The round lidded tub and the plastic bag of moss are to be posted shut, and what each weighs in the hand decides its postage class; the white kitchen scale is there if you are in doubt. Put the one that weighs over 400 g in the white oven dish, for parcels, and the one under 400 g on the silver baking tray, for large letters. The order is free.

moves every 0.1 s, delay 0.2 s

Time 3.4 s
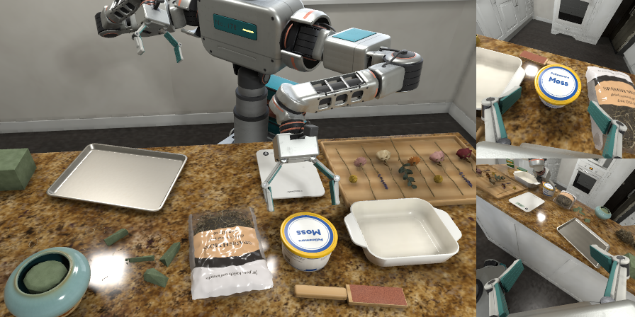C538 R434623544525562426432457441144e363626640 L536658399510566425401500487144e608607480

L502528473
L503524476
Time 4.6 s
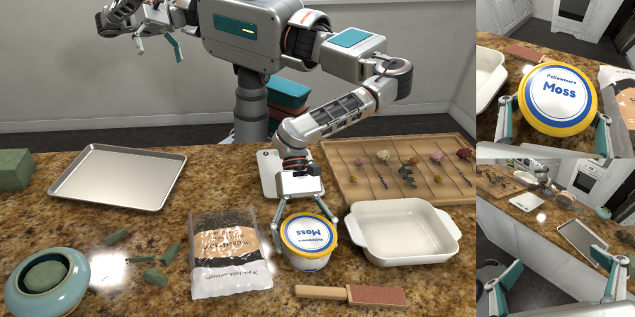C538 R435623544525562426432457441144e363626640 L537672386509566425401500487115e602611476

hold
hold
L500492500
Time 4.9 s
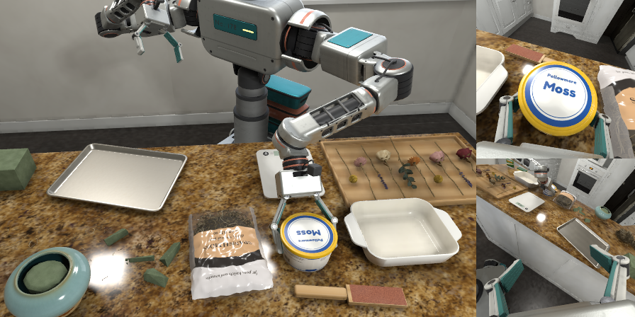C538 R435623544525562426432457441144e363626640 L537672386509566425401499487115e602611476

L500483500e501491501
L500468500
L499457501
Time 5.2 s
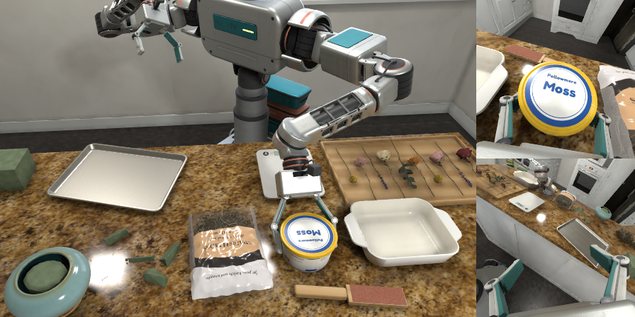C538 R435623544525562426432457441144e363626640 L537672386509566426401500487115e602611476

L499453502
L499456501
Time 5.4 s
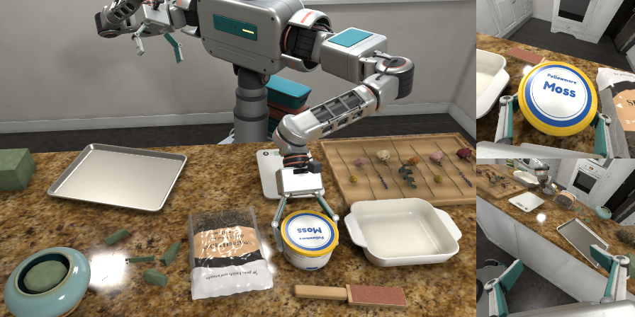C538 R435623543525562426432457441144e363626640 L537668385510566426401500488115e603610476

L499465500
L499474500
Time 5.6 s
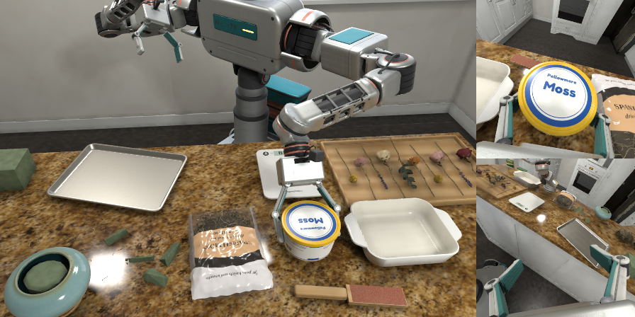C538 R435623544525562426432457441144e363626640 L537660386509566426401500487115e603608477

L500485501
hold
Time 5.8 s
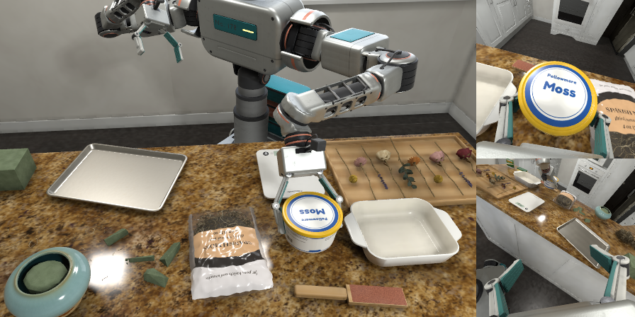C538 R435623544525562426432457441144e363626640 L537654386509566426401500488115e604606477

L500497501
hold
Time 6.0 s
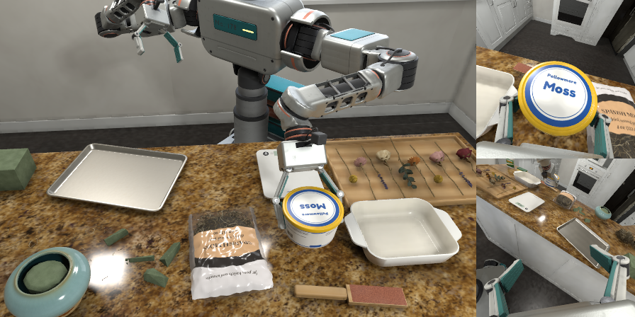C538 R435623544525562426432457441144e363626640 L537651386509566426401500487115e603605477

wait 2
L511498502
L524499504
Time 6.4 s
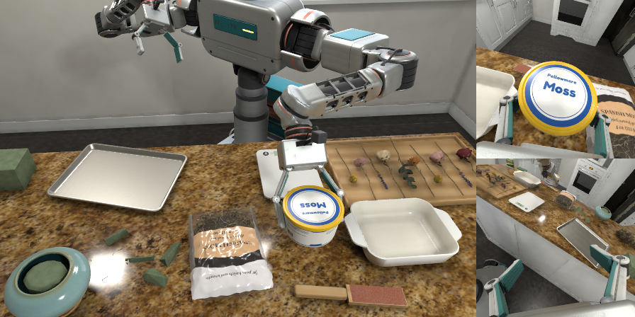C538 R434623544525562426432457441144e363626640 L537650386510566426401500487115e603605477

L541499507500501500500
L552499510
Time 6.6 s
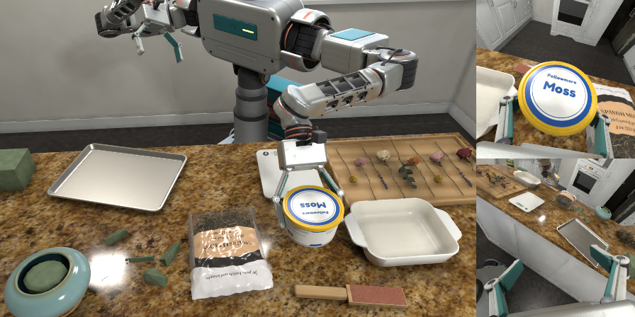C538 R434623544525562426432457441144e363626640 L538650386510566426401500487115e604605477

L559499511
L562499512499501500500
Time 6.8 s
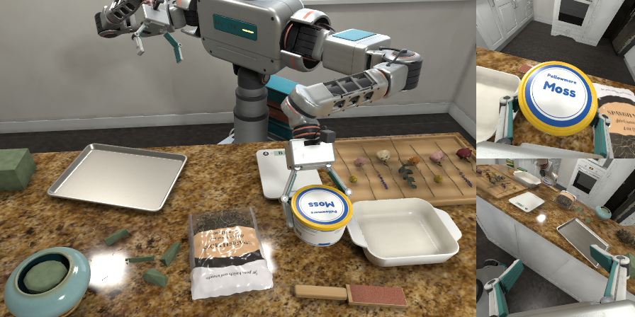C538 R434623544525562426432457441144e363626640 L544651387509566426401500488115e609607480

L563500512
L564500512500501500500
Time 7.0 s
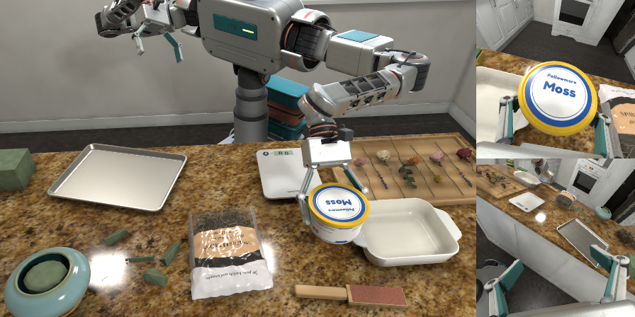C538 R434623544525562426432457441144e363626640 L554651388509566425401500489115e617611485

L563499511500501500500e534529540
L562501511
